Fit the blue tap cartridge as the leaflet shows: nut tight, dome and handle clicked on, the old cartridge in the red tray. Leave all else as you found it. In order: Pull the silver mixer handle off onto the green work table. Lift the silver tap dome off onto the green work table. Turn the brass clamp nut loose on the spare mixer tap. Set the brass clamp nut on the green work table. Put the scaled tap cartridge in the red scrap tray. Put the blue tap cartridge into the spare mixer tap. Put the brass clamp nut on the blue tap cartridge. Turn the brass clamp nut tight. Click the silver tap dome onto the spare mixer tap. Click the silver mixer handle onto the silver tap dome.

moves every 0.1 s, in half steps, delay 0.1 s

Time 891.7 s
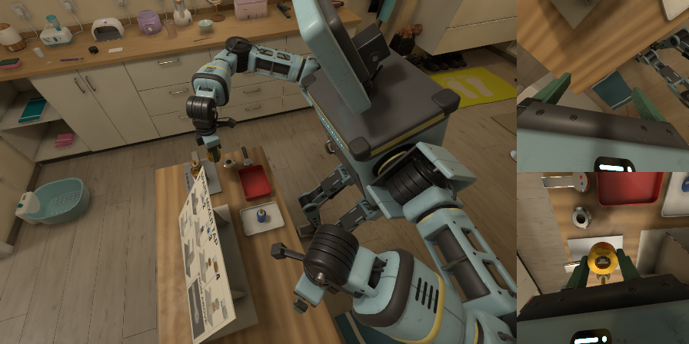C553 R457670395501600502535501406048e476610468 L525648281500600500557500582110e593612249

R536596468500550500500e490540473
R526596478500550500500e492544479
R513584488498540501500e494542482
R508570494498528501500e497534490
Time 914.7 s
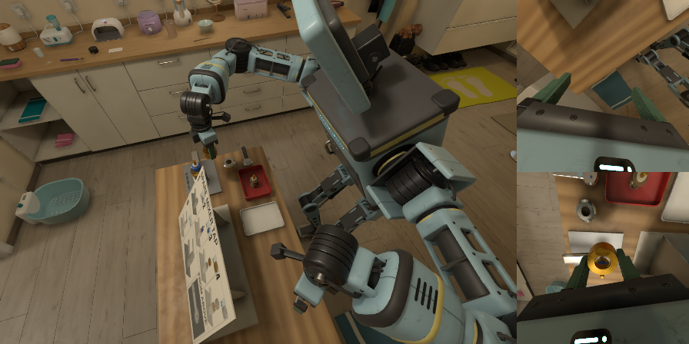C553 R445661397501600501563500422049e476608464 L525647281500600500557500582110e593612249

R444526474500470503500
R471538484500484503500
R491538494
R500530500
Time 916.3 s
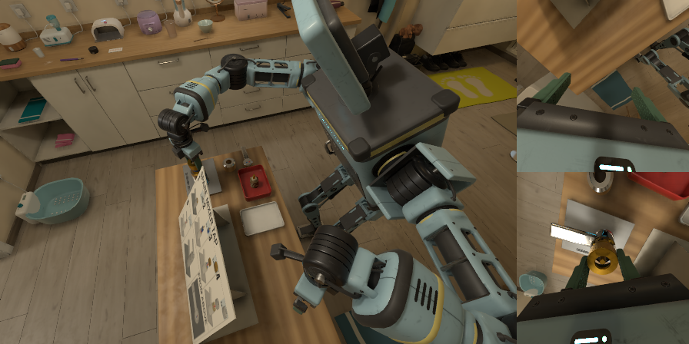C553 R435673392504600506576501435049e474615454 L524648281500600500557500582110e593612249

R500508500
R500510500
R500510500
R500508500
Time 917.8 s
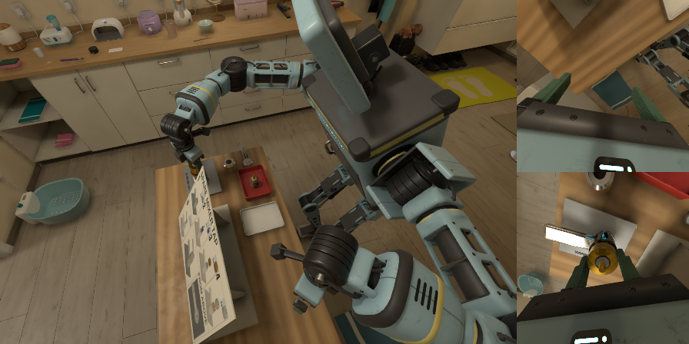C553 R435677392504600506576501435049e474617454 L524648281500600500557500582110e593612249

R502498499498598501500
R502498499500616503500
R500498497500616503500
R500498497500614503500e500490507
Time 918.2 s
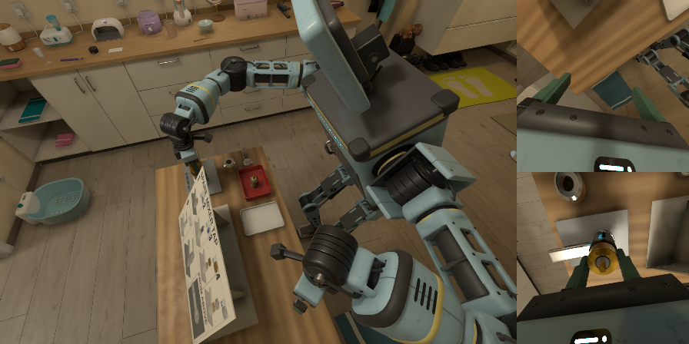C553 R435677392506600502517501401049e474617455 L524648281500600500557500582110e593612249

R500498497500612503500
R500498497501612502500
R500498497502610503500
R500498497502612503500
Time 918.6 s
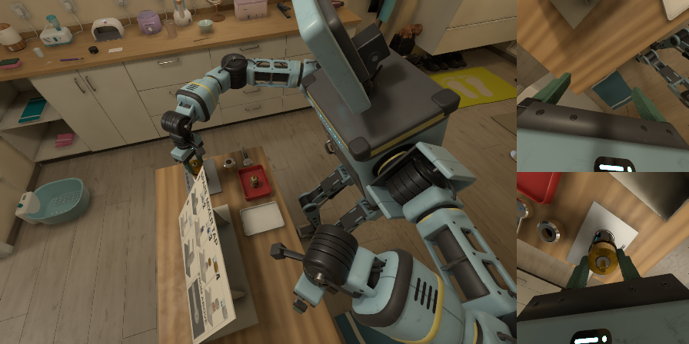C553 R435677392504600499437502422049e474616458 L524648281500600500557500582110e593612249

R499498496501612502500
R499498496501610502500e500486497
R499498496501610502500
R499498496501610502500
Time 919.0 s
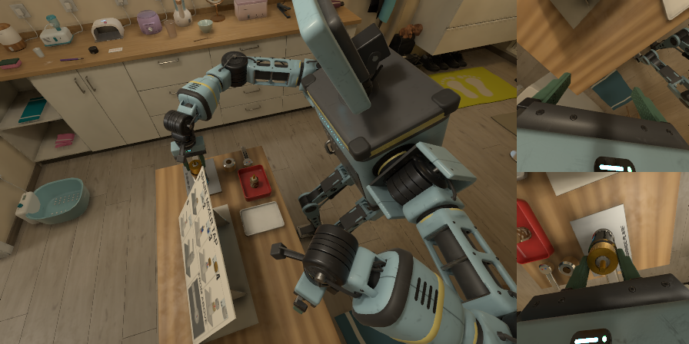C553 R435677392501600499400501495048e474614458 L525647281500600500557500582110e593612249

R498498497501612502500
R498498497501614502500
R498498497501616502500e500484490
R498498497501616502500
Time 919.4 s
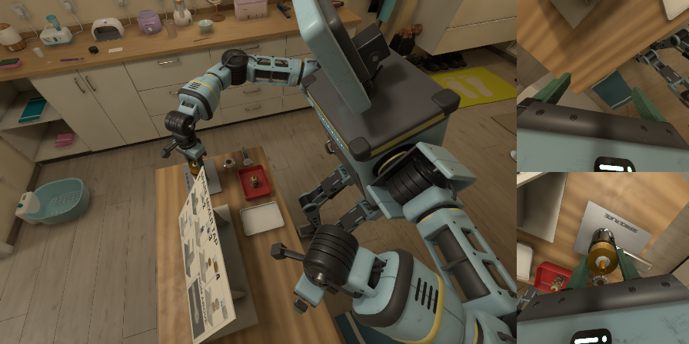C553 R435677392500600499431501572048e475612458 L525648281500600500557500582110e593612249

R497498500503616500500
R497500500503616500500
R497500500503616500500
R497500500503618500500
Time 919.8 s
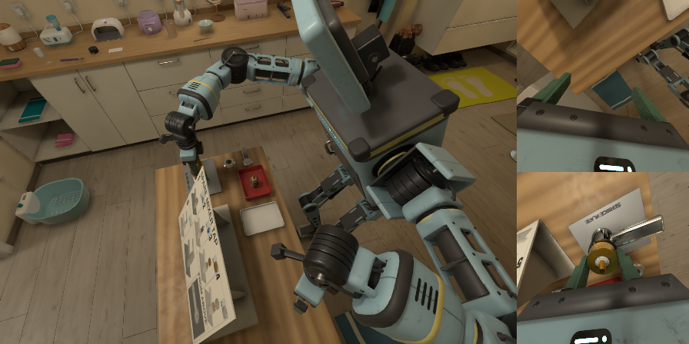C553 R435677392500600500511499599048e475610457 L525647281500600500557500582110e593612249

R498500501502618499500e502486493
R498500501502590499500
R498500501502544499500
hold
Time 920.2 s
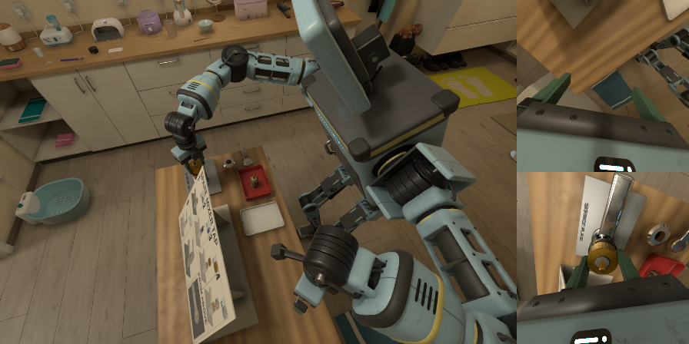C553 R435677392501600501575499566048e475608456 L525648280500600500557500582110e593612249

hold
R500500503502500499513
hold
R498500501
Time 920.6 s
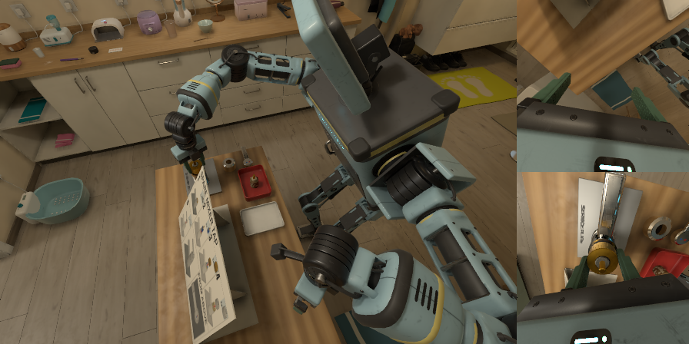C553 R435677392501600501576499565060e475608456 L525648281500600500557500582110e593612249

hold
R500500500500492500500
R500500500500450500500
R501500502500406500500
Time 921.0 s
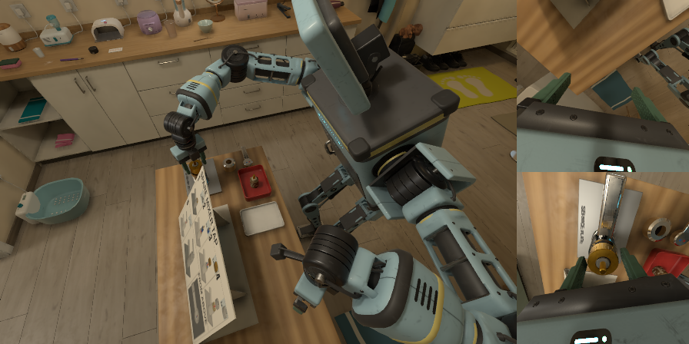C553 R435677392501600501571499570061e475609456 L524648281500600500557500582110e593612249

R501500502500388500500
R500500500500384500500
R500500500502382499500e499506498
R500500500502382499500
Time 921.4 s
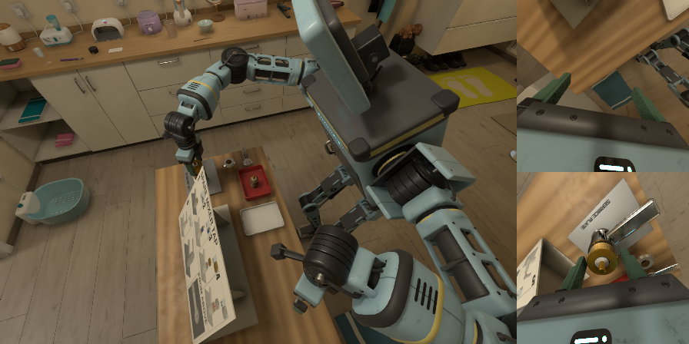C553 R435677393500600501495499600061e475611457 L524648281500600500557500582110e593612249

R499500498499384498500
R500502500499384498500
R500500500500384500500
R500500500500384500500e499502498
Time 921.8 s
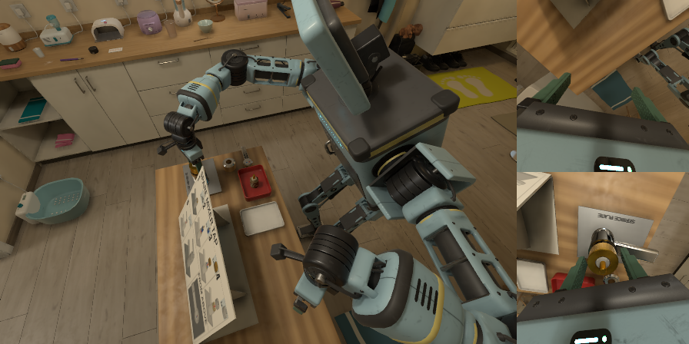C553 R435677392501600501419500559061e474613457 L524648281500600500557500582110e593612249

R500500500500382500500
R500500500500382500500
R501502502502384499500
R500498500500384497500
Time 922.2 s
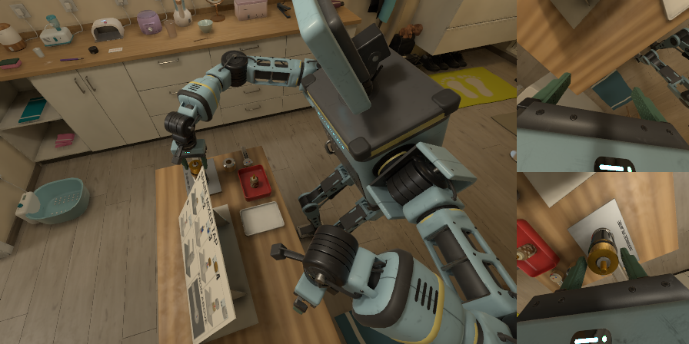C553 R435677392500600501403501475061e474615457 L524648281500600500557500582110e593612249

R500500500500384497500
R500500500500384500500e499498498
R500500500500384500500
R500498500499384498500
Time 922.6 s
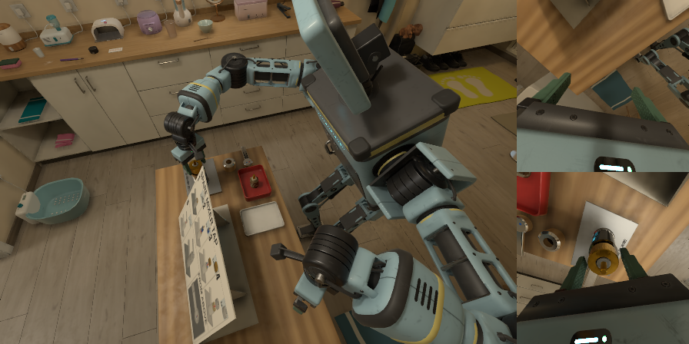C553 R435677392500600501458501409061e474615457 L524648281500600500557500582110e593612249

R500500500500384497500
R500500500500384500500
R500500500500382500500
R500500500500390500476
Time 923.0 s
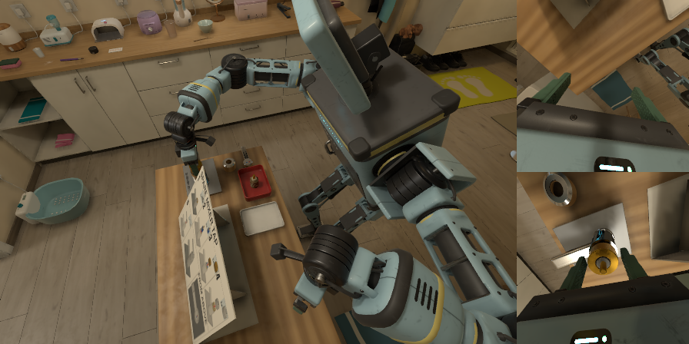C553 R435677392500600501543501410061e474617458 L524648281500600500557500582110e593612249

R500500500502432499500
hold
R500500500500498500500
R500500500500508500500
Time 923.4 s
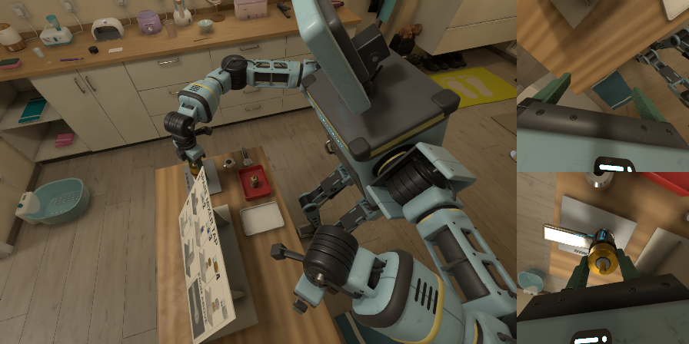C553 R435677392501600502576500435048e474618458 L524648281500600500557500582110e593612249

R500500500500548500500e501494502
R500500500498594501500
R500500500500614503500
R500500500501616502500
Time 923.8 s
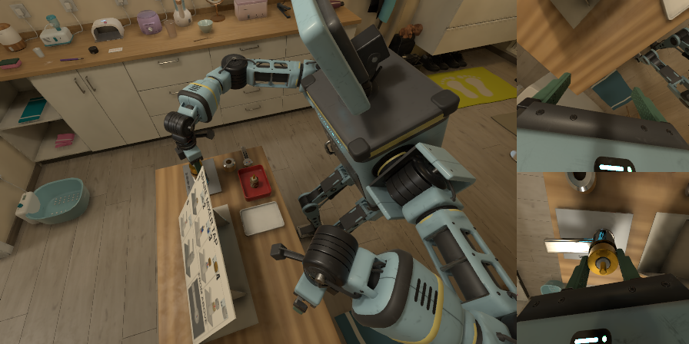C553 R435677392501600501538501408048e474617458 L525648281500600500557500582110e593612249

R498500501500616500500e500490497
R498500501500618500500
R498500501501618502500
R498500501501616502500
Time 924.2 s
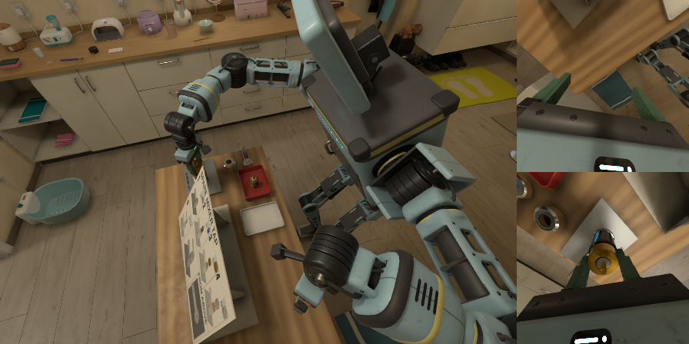C553 R435677392501600501453501412048e474615457 L525648280500600500557500582110e593612249

R498500501501616502500
R500500503501618502500e500490497
R500500503501618502500
R500500503501618502500
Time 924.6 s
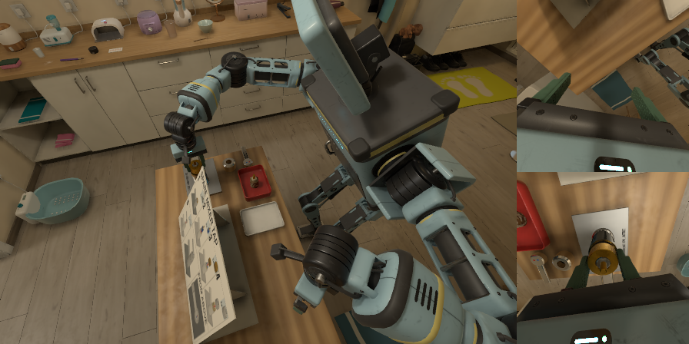C553 R435677392501600501402501481048e474614457 L524648280500600500557500582110e593612249

R500500503500616503500
R501500502500616503500e501488502
R501500502501618502500
R501500502501618502500
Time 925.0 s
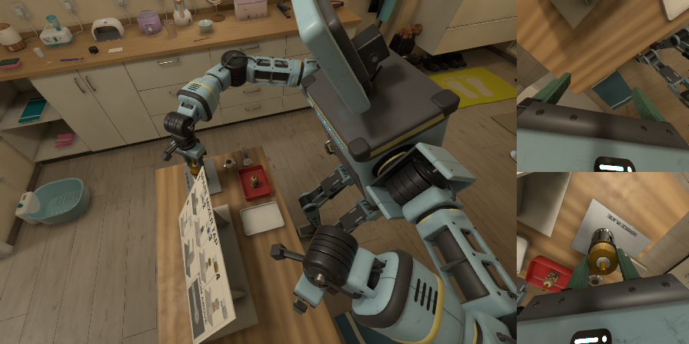C553 R435677392501600501423500564048e474612457 L524648281500600500557500582110e593612249

R501500502501616502500
R501500502501616502500
R501500502501616502500e502484496
R501500502501616502500
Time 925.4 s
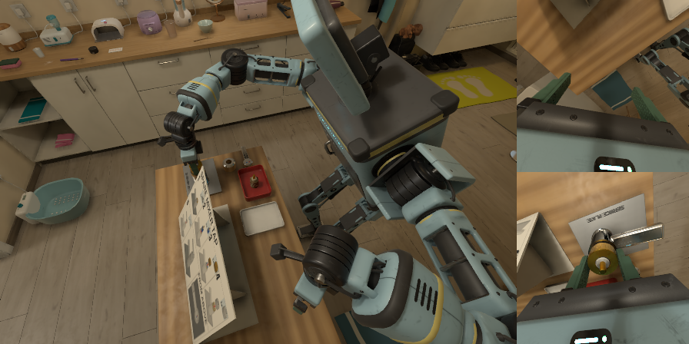C553 R435677392501600501501499600048e475611457 L524648281500600500557500582110e593612249

R501500502501618502500
R500500500501610502500
R500500500501568502500
hold
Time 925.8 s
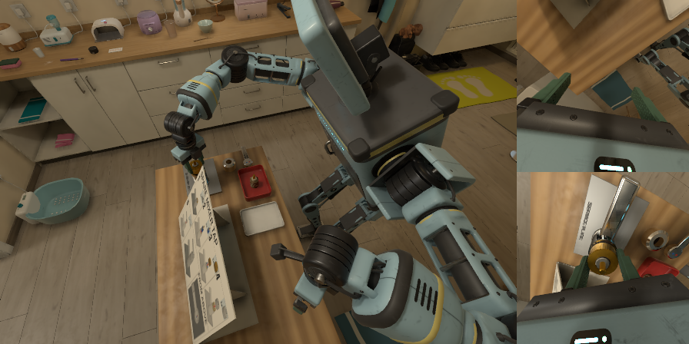C553 R435677392501600501573499568048e475609456 L524648281500600500557500582110e593612249

R500500500500504500500
hold
R500500500500500500514
hold
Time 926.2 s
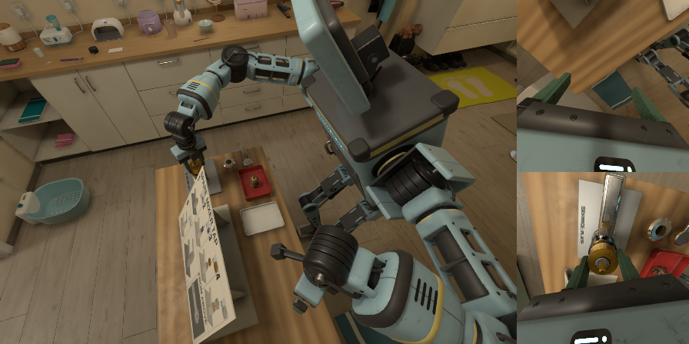C553 R435677392501600501576499565048e475609456 L524648281500600500557500582110e593612249

hold
hold
R500500500500492500500
R500500500502450499500
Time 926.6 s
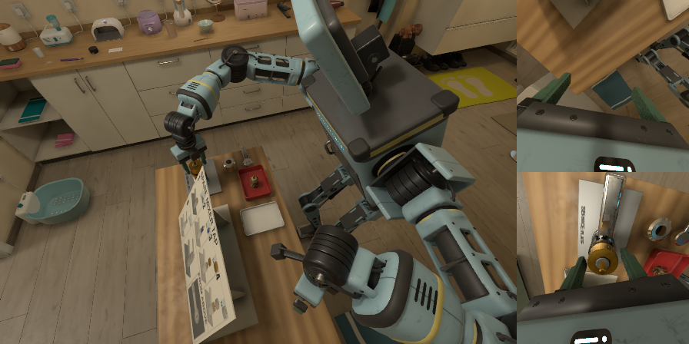C553 R435677392501600501576499565062e475609456 L524648281500600500557500582110e593612249

R500500500502406499500
R502500499500388500500e500504503
R500500500500384500500
R500500500500384500500
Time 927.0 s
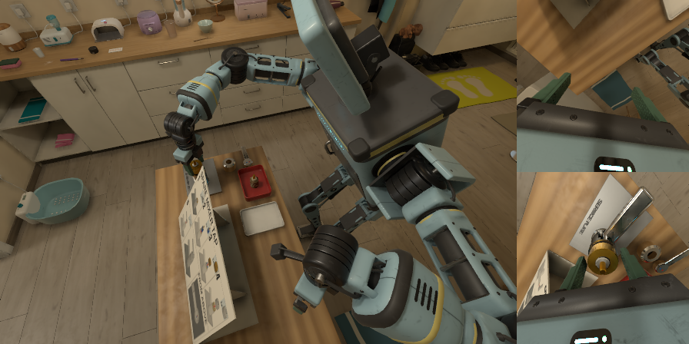C553 R435677392500600501517499599062e475610456 L524647281500600500557500582110e593612249

R501502502500384497500
R500500500500382497500
R500500500500382500500
R500500500500384500500e501504504
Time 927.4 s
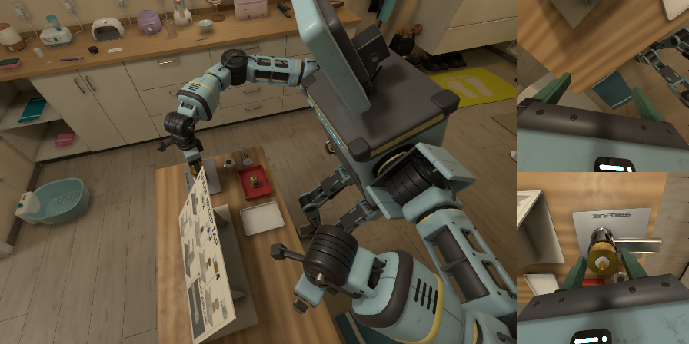C553 R435677392501600502434499575062e474613457 L524648281500600500557500582110e593612249

R500500500499384498500
R500500500499382498500
R500500500500384500500
R500500500500384500500
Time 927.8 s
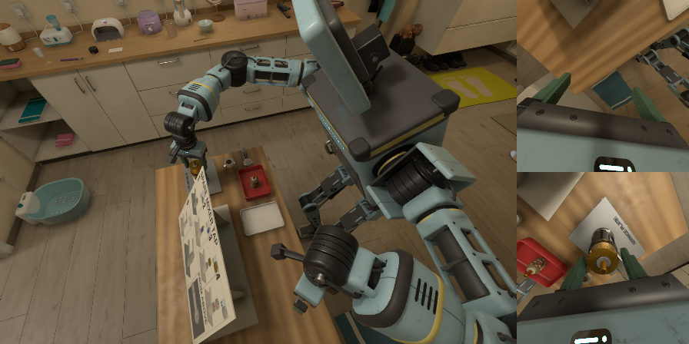C553 R435677392501600501400501497062e474615457 L524648281500600500557500582110e593612249

R500500500502384499500e499500496
R500500500502384499500
R500500500499382498500
R500502503499382498500
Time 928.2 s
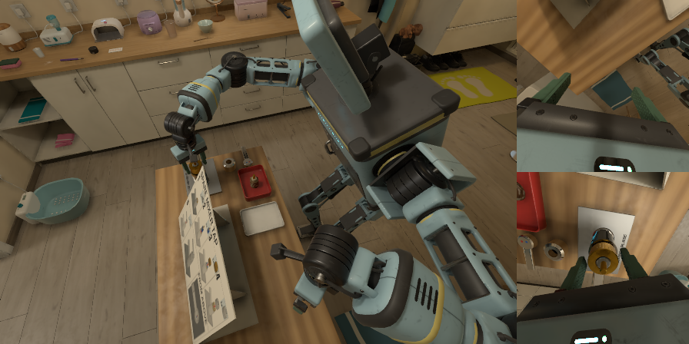C553 R435677392501600501439501421062e474616457 L525648281500600500557500582110e593612249

R500500500500384500500
R499500498500384500500
R499500498502384499500e500500497
R500500500502384499500
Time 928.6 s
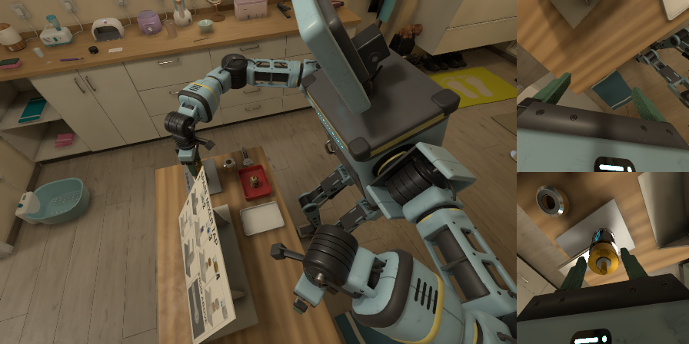C553 R435677392501600501523501403062e474617457 L525648281500600500557500582110e593612249

R500500500500392500475
R500500500500432500500
hold
R501500502500496500500
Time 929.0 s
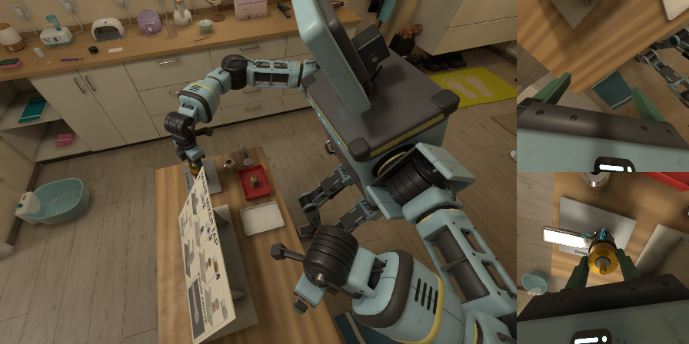C553 R435677392500600501576500435049e474617458 L524648281500600500557500582110e593612249

R501500502500508500500
R501500502500550500500
R500500500500594500500
R500500500500612500500e500490497
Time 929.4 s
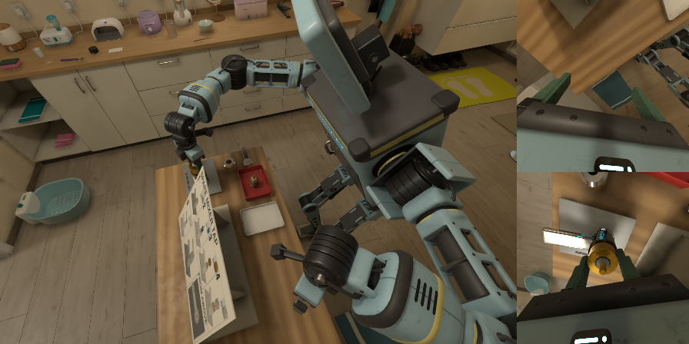C553 R435677392500600501558501418048e474617458 L524648280500600500557500582110e593612249

R500500500500616500500
R501500502500618500500
R501500502501618502500
R500500500501616502500
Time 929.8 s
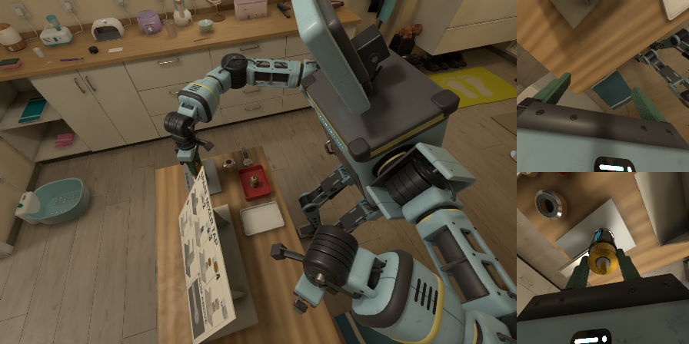C553 R435677392501600501473501404048e474616457 L524648281500600500557500582110e593612249

R500500500501616502500e502492499
R500500500501618502500
R500500500501618502500
R500500500501616502500
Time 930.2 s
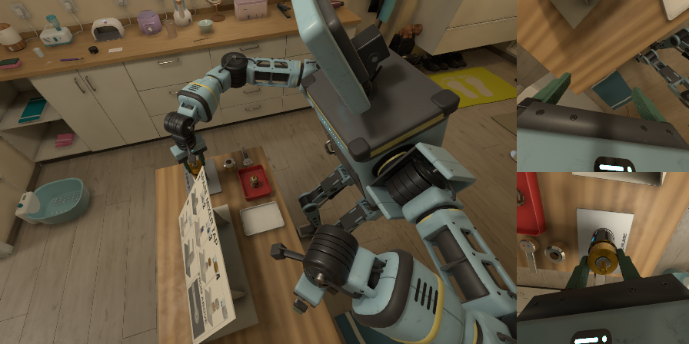C553 R435677392501600501409501460048e474615457 L524648281500600500557500582110e593612249

R500500500501618502500e503488500
R500500500501618502500
R500500500501616502500
R500500500501616502500
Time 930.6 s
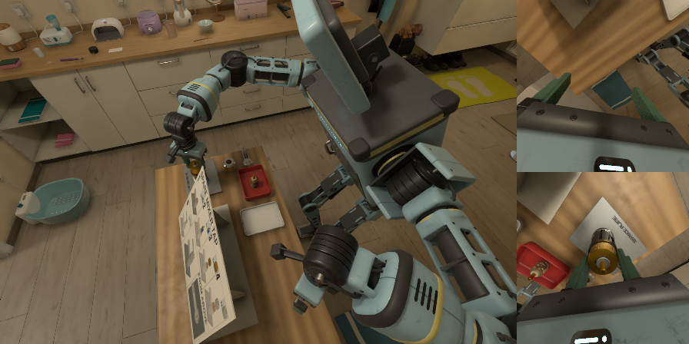C553 R435677392502600501411501546048e474613457 L524648281500600500557500582110e593612249

R500500500501616502500
R500500500502618503500e502484496
R500500500502618503500
R500500500501616502500
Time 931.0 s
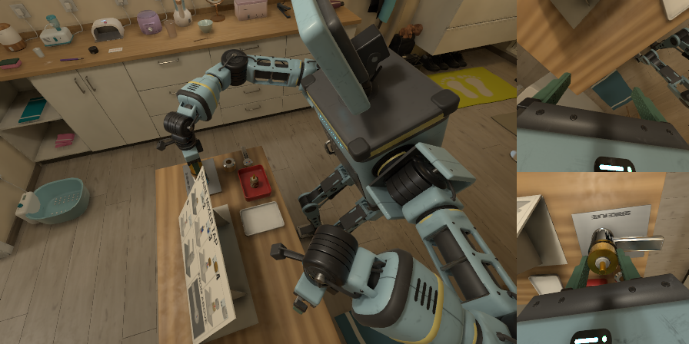C553 R435678392501600500479500598049e475611457 L524648281500600500557500582110e593612249

R500500500501616502500
R500500500503616500500
R500500500503608500500
R500500500503568500500e504486495
